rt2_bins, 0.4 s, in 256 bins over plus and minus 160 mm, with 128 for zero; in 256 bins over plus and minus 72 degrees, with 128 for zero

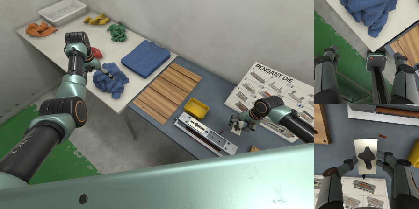R 332 -485 94, 1 1 -100, 62 79 1, 40, tips 0 -28 145, 12 29 146, -12 29 146. L 658 236 218, 0 0 -100, 0 -100 0, 126, tips 0 75 145, 12 -74 147, -12 -74 147. Base. Camera 121 -12 807, 50 -7 -87, -14 -99 0

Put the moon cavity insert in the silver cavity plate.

0 118 157 155 128 128 160 204 128 128 128 128 128 128 128 128 128 128 128 128 128 128 128 0 128 128 128 128 128 128 128 128 128 128 128 128
